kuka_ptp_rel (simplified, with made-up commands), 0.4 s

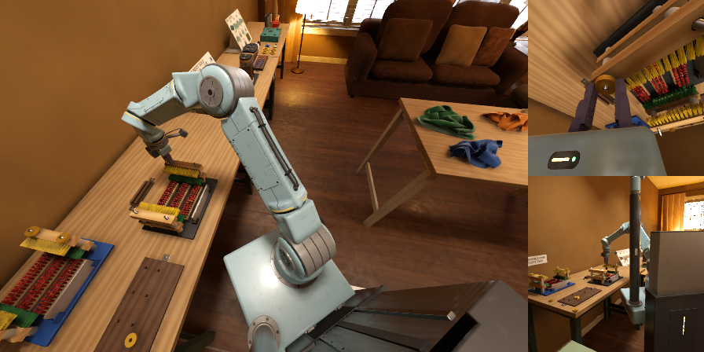R joints -4 45 38 84 -50 72 -87, 578 260 941, 0 0 -100, -90 -44 0, 27. Torso joints 486. Camera 4 150 1464, 52 -28 -81, -47 -88 0

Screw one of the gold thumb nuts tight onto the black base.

PTP_REL {A1 -5.07, A2 -1.34, A3 -7.48, A4 -1.04, A5 6.71, A6 -1.90, A7 42.36}
GRIP(0.9)
